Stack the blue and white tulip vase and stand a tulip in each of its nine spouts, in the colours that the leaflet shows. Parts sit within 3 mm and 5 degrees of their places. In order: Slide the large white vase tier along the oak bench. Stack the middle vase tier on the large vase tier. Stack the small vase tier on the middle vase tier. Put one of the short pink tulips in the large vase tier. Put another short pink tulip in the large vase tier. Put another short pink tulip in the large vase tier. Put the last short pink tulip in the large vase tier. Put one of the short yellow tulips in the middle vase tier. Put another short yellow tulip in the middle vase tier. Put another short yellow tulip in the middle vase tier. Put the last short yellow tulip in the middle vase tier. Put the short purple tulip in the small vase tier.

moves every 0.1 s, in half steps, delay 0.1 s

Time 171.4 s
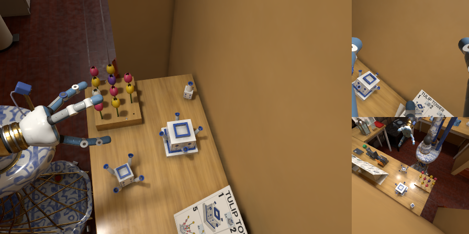C559 R465628331586506551551487415142t500418647i571541647m429541647e348591338

hold
R500494500
R500480500e500482500
R500464500e500464500
R500456500e500456500
R500458500e500458500
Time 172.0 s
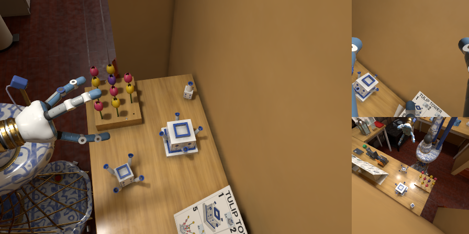C559 R465621331586506551551487415142t500418647i571541647m429541647e348585339

R500468500e504460497
R500484500e504476497
hold
hold
hold
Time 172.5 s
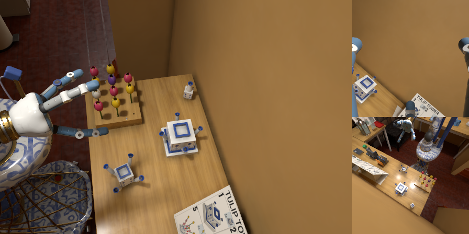C559 R464617331586506551551487415142t500418647i571541647m429541647e348579338

hold
hold
B500503500
B500510500
B500518500
B501525500
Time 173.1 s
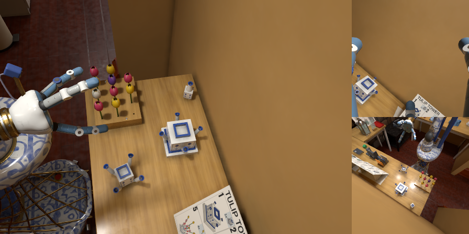C559 R464617335586506551551487415142t500418647i571541647m429541647e347579342

B501532499
B501538499
B501543499
B501546499
B501547500
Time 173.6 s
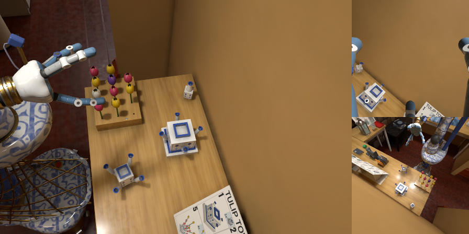C559 R459617356586506551551487415142t500418647i571541647m429541647e342579364

B501548500
B501548499
B501546499
B501541499
B501536500
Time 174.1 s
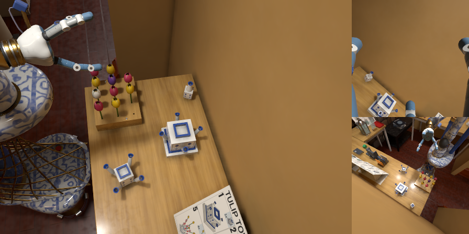C559 R454617381586506550551487415142t500418647i571541647m429541647e337579389

B501530500
B501524499
B501516500
B500508500
hold
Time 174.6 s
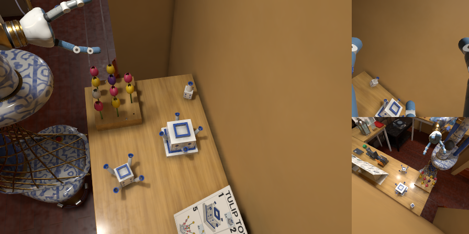C559 R452617392586506550551487415142t500418647i571541647m429541647e335579400

hold
hold
hold
hold
R514512487496500503500t500501500i499500500m501500500
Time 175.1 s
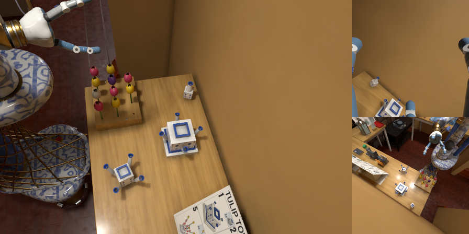C559 R451617392586506550551487415142t500418647i571541647m429541647e335579400

R530524473492502507500t500507500i494497500m506497500
R546536461489502512500t500512500i490494500m510494500
R555544453485502515500t500511500i491494500m509494500
R563550448485504515500t500509499i491495499m509495499
R566552445484504516500t500506500i491495500m509495500
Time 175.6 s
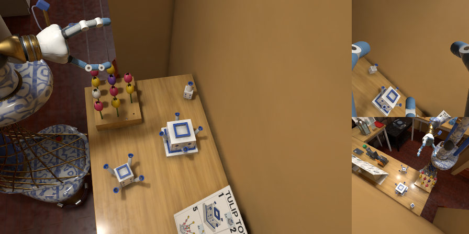C559 R464627381585521548551483416121t500431647i559534647m441534647e354577394

R565554447481504517500t500505500i490495500m510495500
R563556450482506515500t500505500i490494500m510494500
R561564458482506515500t500507500i490494500m510494500
R561572467481506517500t500508500i492495500m508495500
R558578481481506517500t500508500i496498500m504498500
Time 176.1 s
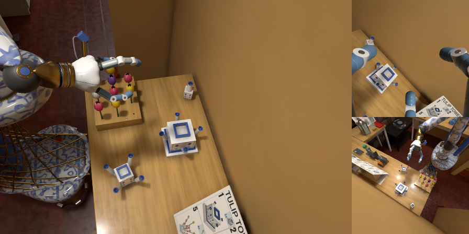C559 R482645368581542540552478417092t500441647i545526647m455526647e377580389

R553582495481504517500t500508500i497498500m503498500
R548586503481504517500t500497500
R546588507482506515500t500505500i487492498m513493498
R544590510482506515500t500501500i499500500m501500500
R545590513482504515500t500505500i502501500m498501500
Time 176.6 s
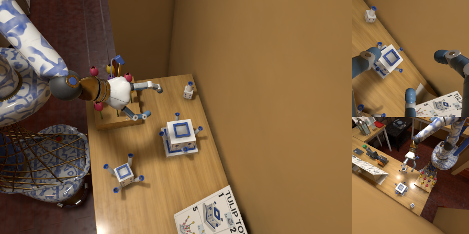C559 R496670368574561529553474420075t500448647i536521646m464521646e395586388

R545588513482504515500t500503500
R545590513482504515500
R543590512482504515500
R543586512482504515500
R542576511487504511500
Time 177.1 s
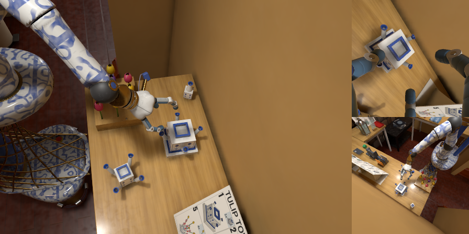C559 R508696370564575517556470423081t500451647i542524647m458524647e413598391

R536566508492504507500
R528550506
R518534505
R508516502
R502504501498500499500
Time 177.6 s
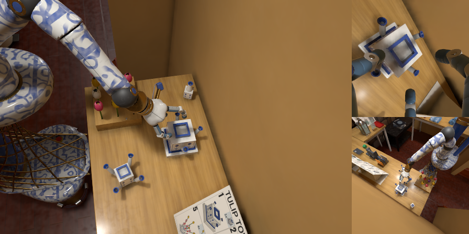C559 R515708372561578513556469423081t500451647i542524647m458524647e421607392

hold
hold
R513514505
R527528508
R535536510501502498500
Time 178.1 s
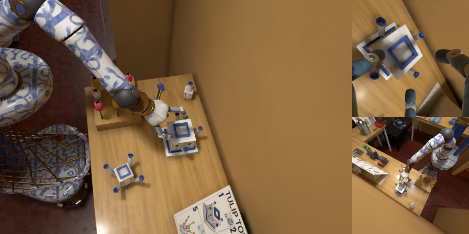C559 R518711372561578513556469423081t500451647i542524647m458524647e424610392

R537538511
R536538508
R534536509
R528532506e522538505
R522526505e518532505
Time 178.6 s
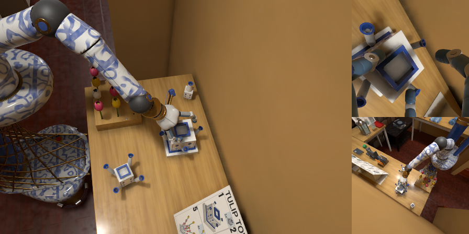C559 R527722375562578513555469422082t500451647i542524647m458524647e431622392

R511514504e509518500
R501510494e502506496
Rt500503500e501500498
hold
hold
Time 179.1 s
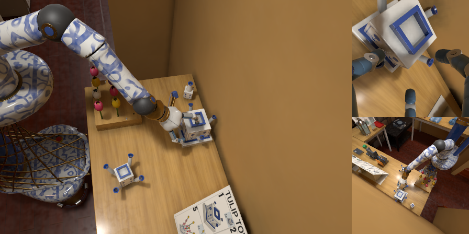C559 R529723375562577513555469422081t500451647i542524647m458524647e432624393

R502484508500498500500
R504466518
R506448526500496500500
R506442531500494500500
R515454535500494500500
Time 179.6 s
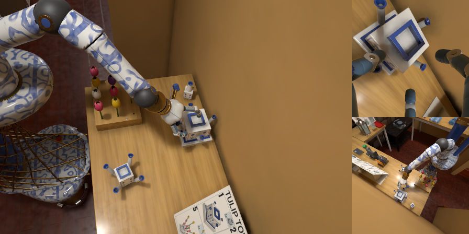C559 R530713381562577515557469424081t500452647i542524647m458524647e430619397

R522476535500494500500
R522502526
R517518511
R509516505
hold
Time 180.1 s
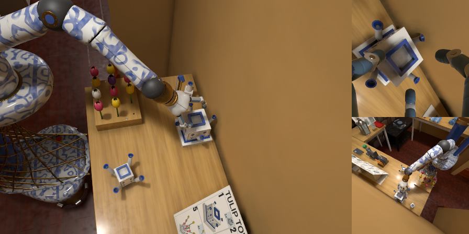C559 R535713386561577516559469426081t500452647i542524647m458524647e432622400

hold
R498500499498500499500
hold
hold
R512512502
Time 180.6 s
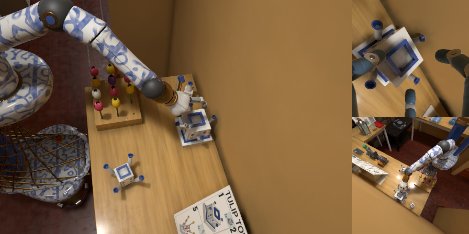C559 R535713386562577516559468426081t500452647i542524647m458524647e432622400

R527526505502498501500
R534534509
R532534508
R527528508
R521524507
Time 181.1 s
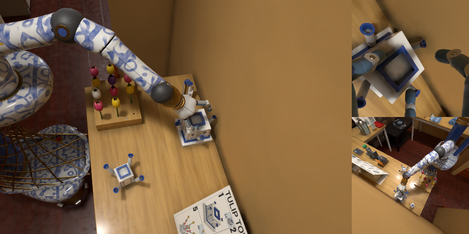C559 R543722388561578517560469426081t500452647i542524647m458524647e437634399

R511514504
hold
hold
hold
R500502500t500503500i497499500m502499500
